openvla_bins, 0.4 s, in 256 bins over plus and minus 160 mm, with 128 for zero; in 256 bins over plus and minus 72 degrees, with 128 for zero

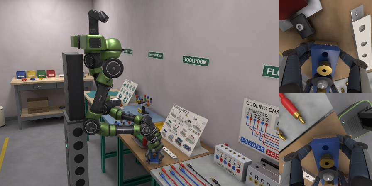R 100 460 1456, -2 97 24, -100 -4 8, 50, tips 0 -33 145, 12 33 147, -12 34 147. L 112 428 1595, -2 97 24, 100 4 -8, 50, tips 0 33 145, 12 -34 147, -12 -34 147. Base. Camera 1660, 2 -97 -24

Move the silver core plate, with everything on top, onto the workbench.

128 130 128 128 128 128 108 128 106 134 128 147 132 128 147 132 128 130 128 128 128 128 108 128 151 134 128 109 132 128 109 132 128 128 128
